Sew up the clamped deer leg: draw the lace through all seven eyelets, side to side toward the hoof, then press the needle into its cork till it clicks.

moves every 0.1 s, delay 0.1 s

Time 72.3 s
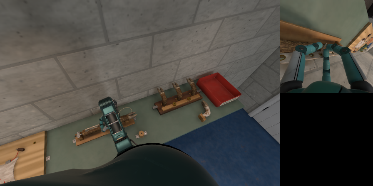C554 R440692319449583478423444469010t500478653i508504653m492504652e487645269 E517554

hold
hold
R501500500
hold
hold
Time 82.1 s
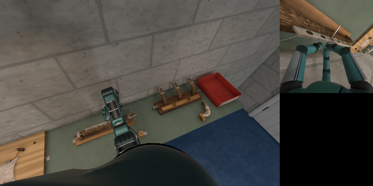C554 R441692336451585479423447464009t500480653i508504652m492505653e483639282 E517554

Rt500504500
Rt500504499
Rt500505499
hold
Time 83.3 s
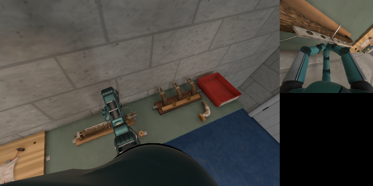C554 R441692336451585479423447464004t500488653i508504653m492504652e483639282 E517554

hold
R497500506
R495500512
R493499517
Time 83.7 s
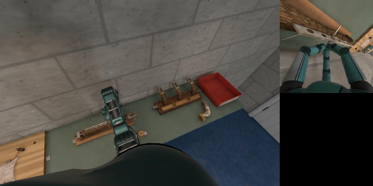C554 R440692338451585479423447464003t500488653i507504653m493504652e483638283 E517554

R493499519
R492497521502500501500
R493495521505500502500
R501495518505500502500
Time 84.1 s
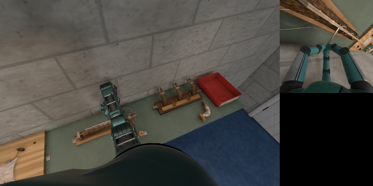C554 R437692346451585480424447463003t500488653i507504653m493504652e480633289 E517554

R511497513
R516498510
R515499507
R509500503
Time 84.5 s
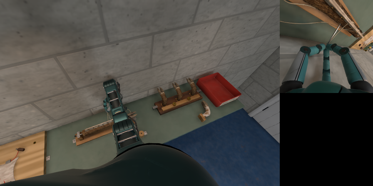C554 R441690351449585483424447461003t500488653i507504653m493504652e481631293 E517554

hold
hold
R500500500
hold
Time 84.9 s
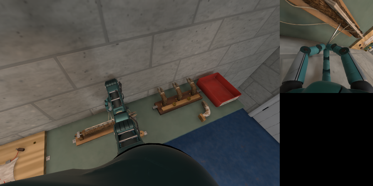C554 R443690352449585483424447461003t500488653i507504653m493504652e482631293 E517554

hold
R501500497499501499500
R502500494497501499500
R502501493497500499500
R503501493497500499500
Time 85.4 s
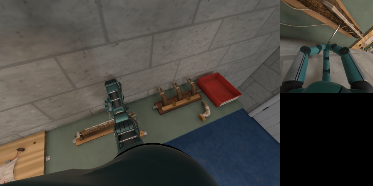C554 R443691351450585482424447463003t500488653i507504653m493504652e482631293 E517554

R504502490496500498500
R506502488
R506502485497499499500
R507503483
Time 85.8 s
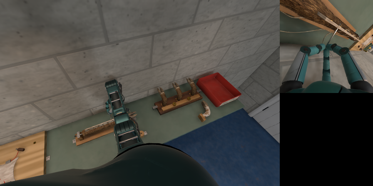C554 R445691347452585478422447465003t500488653i507504653m493504652e482632291 E517554

R506502485498500499500
R506502486498500499500
R503501492
hold
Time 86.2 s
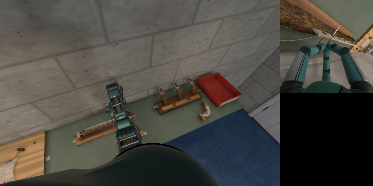C554 R448692340453585476422447467003t500488653i507504653m493504652e484636287 E517554

hold
R500500500
R501500499
hold
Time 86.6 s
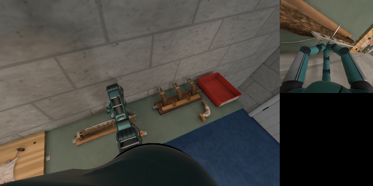C554 R448692339453585475422447467003t500488653i507504653m493504652e485636286 E517554

hold
hold
hold
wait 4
Rt500497499i501500499m501500500
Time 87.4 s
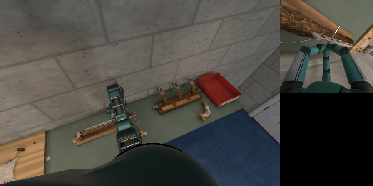C554 R448692339453585475422447467003t500488653i507504653m493504652e485637286 E517554

Ri502501500
Rt500497500
Rt500497500i500500499
Rt500497500i499499500
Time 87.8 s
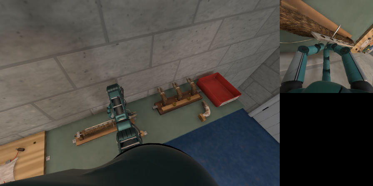C554 R448692339453585475422447467006t500484652i509505653m493504653e485637286 E517554

Rt500496500
Rt500496501i499499500
hold
hold
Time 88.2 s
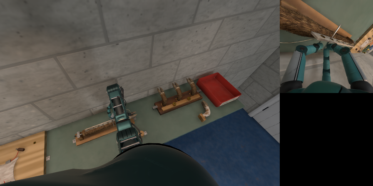C554 R448692339453585475422447467009t500480652i508505653m493504653e485637286 E517554

R503491501t500499500
R506483501
R508478491502501501500
R509479479505501502500
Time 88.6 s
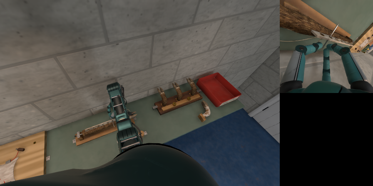C554 R449689340453585476422447467010t500478653i508505653m493504653e485637286 E517554

R512489467506501503500
R513501462505501503500
R509511473500500501500
R504516490495500498500
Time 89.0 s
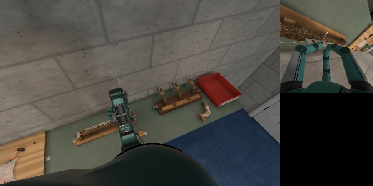C554 R454684328450585483423447464010t500478653i508505653m493504653e491644272 E517554

R500512500
hold
hold
hold
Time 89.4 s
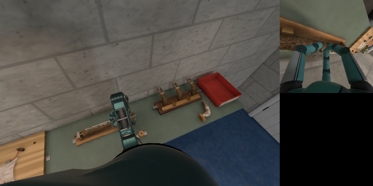C554 R455689325451585480422447466010t500478653i508505653m493504653e491645270 E517554

R501500499
hold
hold
hold
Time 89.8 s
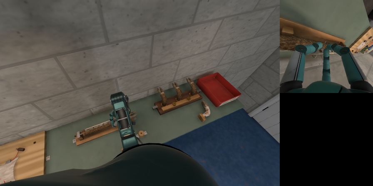C554 R455688326451585480422447466010t500478653i508505653m493504653e491645271 E517554

hold
R498503499499501500500
R496506499499502500500
R495507499499502500500
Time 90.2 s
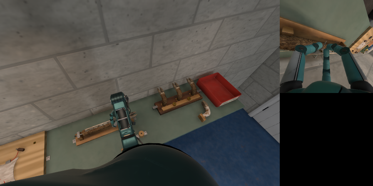C554 R455689326451585479422447467010t500478653i508505653m493504653e491645271 E517554

R495507499499502499500
R497506499499501499500
hold
R501501500
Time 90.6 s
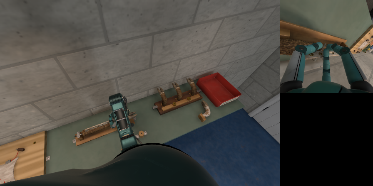C554 R453692325452585479421447470010t500478653i508505653m493504653e490645271 E517554

R502501501
hold
hold
hold
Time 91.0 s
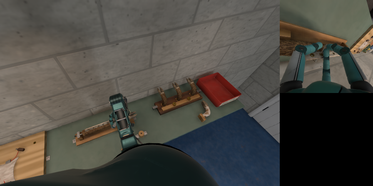C554 R454692325451585479421447470010t500478653i508505653m493504653e490645271 E517554

hold
Rt500502501
hold
Rt500502501
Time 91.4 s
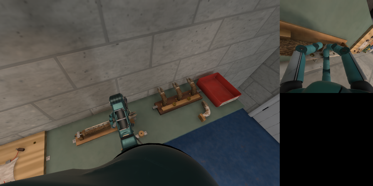C554 R454692325452585479421447470009t500479653i508505653m493504653e490645271 E517554

Rt500503500
Rt500504500
Rt500505499
Rt500505499
Rt500504499
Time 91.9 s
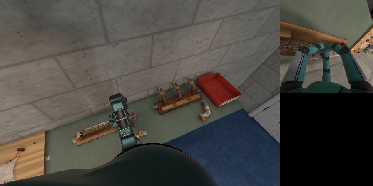C554 R454692325452585479421447470006t500484654i508505653m493504653e490645271 E517554

Rt500504499
Rt500506498i499499499
Rt500506498i498499499
Rt500506497i497498498
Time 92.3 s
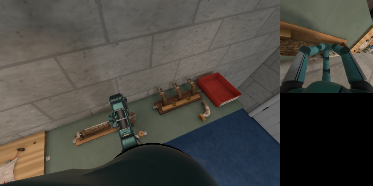C554 R454692325452585479421447470004t500487653i508505653m493504653e490645271 E517554

Rt500507497i496498498
Ri495497498
Rt500506497
hold
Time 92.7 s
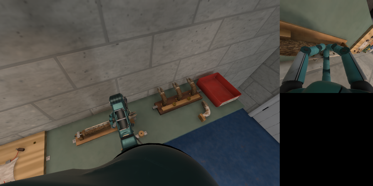C554 R454692325452585479421447470004t500488653i508504653m492505653e490645271 E517554

hold
hold
R503500493
R505499487
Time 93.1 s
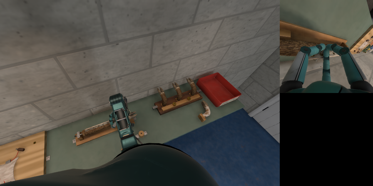C554 R454692325452585479421447470004t500488653i507504653m492505653e490645271 E517554

R507499482
R507499480
R508498478
R509498480
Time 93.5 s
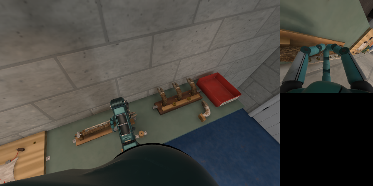C554 R456692319452585479421447470004t500488653i507504653m492505653e493647265 E517554

R514500489501499501500
R519502501503499502500
R519502507504499502500
R516502508503499501500
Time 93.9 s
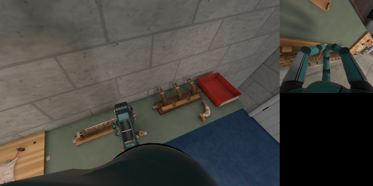C554 R462692314450585481422447468004t500488653i507504653m492505653e496649258 E517554

R509502504
hold
R500500500
hold
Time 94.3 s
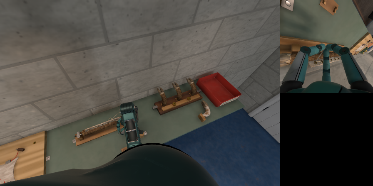C554 R466693316450585483422447466004t500488653i507504653m492505653e497649258 E517554

hold
R499500502501501500500
R497500505502502501500
R496500506
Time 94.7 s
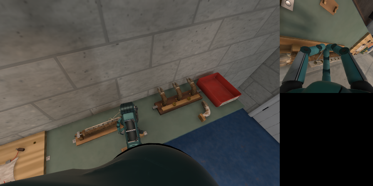C554 R466693317450585483422447466004t500488653i507504653m492505653e497649258 E517554

R496500507
R496500510
R495500512
R494500515
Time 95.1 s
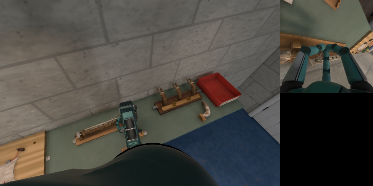C554 R465693320449585485422447466004t500488653i507504653m492505653e496648260 E517554

R494500516
R494500516
R494501514
R497501508
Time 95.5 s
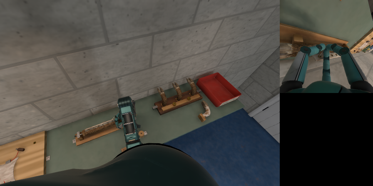C554 R462693326449584485422447466004t500488653i507504653m492505653e494647266 E517554

R499500503
hold
hold
hold
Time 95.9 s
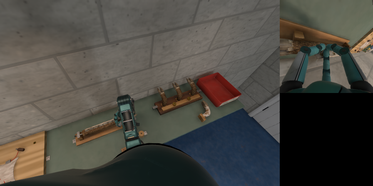C554 R461693328449585485422447466004t500488653i507504653m492505653e494646268 E517554

Rt500497499i500500499
Rm502499499
Rt500497500
Rt500497500
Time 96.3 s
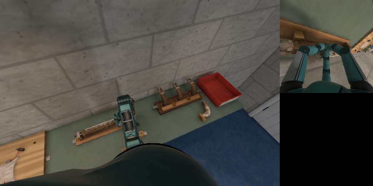C554 R461693328449585485422447466005t500485652i508504652m492504653e494646268 E517554

Rt500497500
Rt500496500m501500500
Rt500496500
hold
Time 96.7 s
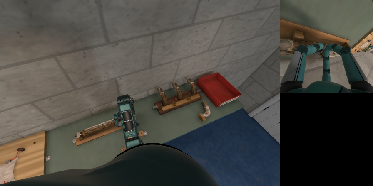C554 R461693328449585485422447466008t500481652i508505652m493504653e494646268 E517554

hold
hold
R503491501
R505483503
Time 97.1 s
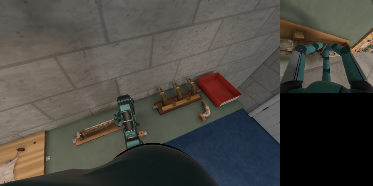C554 R461693328449585485422447466010t500478652i508505652m493504653e494646268 E517554

R500477511501499500500i499500500
R493477520500497500500
R487487530498496499500
R485501535496495498500
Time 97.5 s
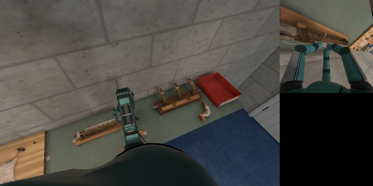C554 R460684335449585484423447464010t500478652i508505653m493504653e492644274 E517554

R489511525
R496515510
R500511500500500500500
hold
